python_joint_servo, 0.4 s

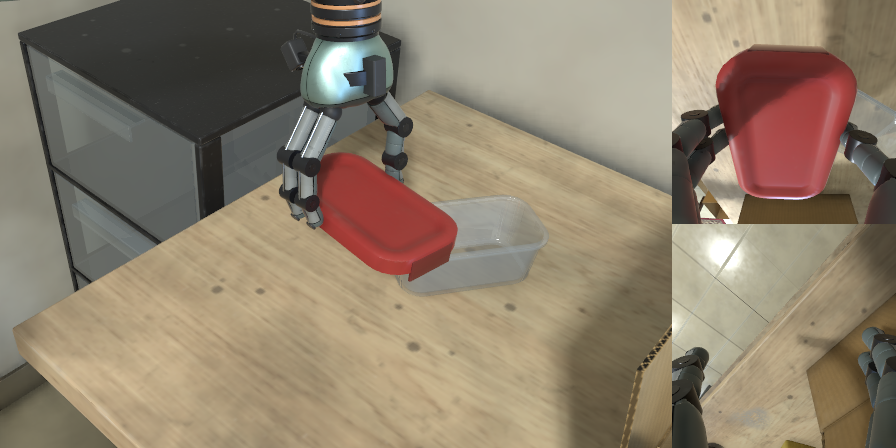R joints 106 -23 9 7 -113 -65, 622 18 150, 0 0 -100, 0 100 0, 126, tips 0 -75 146, 12 74 147, -12 74 147. L joints -12 124 72 -43 87 20, 456 569 124, 7 -19 -98, 81 58 -5, 91, tips 0 55 146, 12 -53 147, -12 -53 147. Torso joints 452. Camera 382 -16 548, 8 78 -62, 100 -6 5
right.servo_j([1.842, -0.410, 0.159, 0.115, -1.977, -1.129])
right.gripper.move(0.126)
right.move_thumb(0.000, -0.075, 0.146)
right.move_index(0.012, 0.074, 0.147)
right.move_middle(-0.012, 0.074, 0.147)
left.servo_j([-0.215, 2.158, 1.251, -0.750, 1.514, 0.350])
left.gripper.move(0.091)
left.move_thumb(0.000, 0.055, 0.146)
left.move_index(0.012, -0.053, 0.147)
left.move_middle(-0.012, -0.053, 0.147)
torso.move(0.452)

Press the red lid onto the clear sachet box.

right.servo_j([1.839, -0.410, 0.165, 0.115, -1.981, -1.128])
left.servo_j([-0.410, 2.282, 1.100, -0.602, 1.399, 0.787])
left.gripper.move(0.076)
left.move_thumb(0.000, 0.017, 0.141)
left.move_index(0.012, -0.022, 0.144)
left.move_middle(-0.012, -0.023, 0.144)
